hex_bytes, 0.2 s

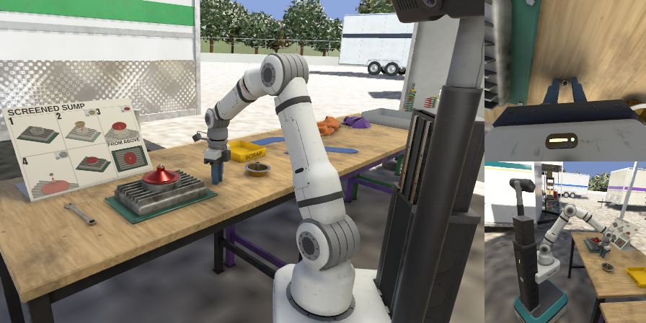R -76 448 1113, 0 100 0, 40 0 92, 24. Base. Camera 461, 1 32 95, 100 -3 0

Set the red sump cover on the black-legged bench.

8087F3721800800800991800800800
